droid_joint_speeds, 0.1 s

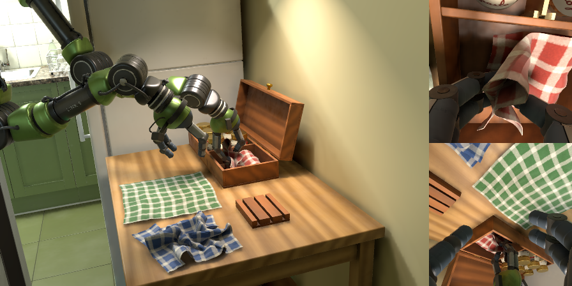R joints 17 -8 122 10 -69 -156, 495 -268 172, 22 36 -91, -86 52 0, 62, tips 0 -40 146, 12 39 147, -12 39 147. L joints -30 28 58 -33 -51 -130, 646 -40 51, 9 1 -100, 99 13 9, 0, tips 0 6 142, 12 -6 144, -12 -6 144. Torso joints 705. Base. Camera 423 -1239 522, 14 93 -33, 98 -17 -7

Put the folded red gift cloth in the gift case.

[0.00, 0.00, 0.00, 0.00, 0.00, 0.00, 0.50, 0.000, 0.000, 0.000, 0.000, 0.000, 0.000, 0.000, 0.000, 0.000, -0.02, -0.01, 0.00, -0.02, 0.00, 0.03, 1.00, 0.000, 0.000, 0.000, 0.000, 0.000, 0.000, 0.000, 0.000, 0.000, 0.000, 0.000, 0.000, 0.00]
